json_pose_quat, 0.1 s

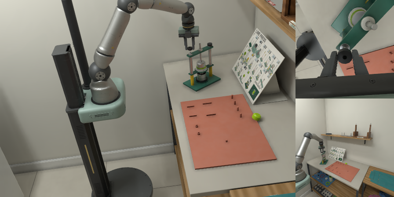R 548 185 265, 0 0 -100, 97 -26 0, 29. Base. Camera 310 -1575 1086, -2 84 -54, 99 -6 -13
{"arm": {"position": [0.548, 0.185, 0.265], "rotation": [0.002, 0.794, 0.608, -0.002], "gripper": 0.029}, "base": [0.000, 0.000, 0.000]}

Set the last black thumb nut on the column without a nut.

{"arm": {"position": [0.548, 0.185, 0.260], "rotation": [-0.001, 0.794, 0.608, 0.002], "gripper": 0.023}}
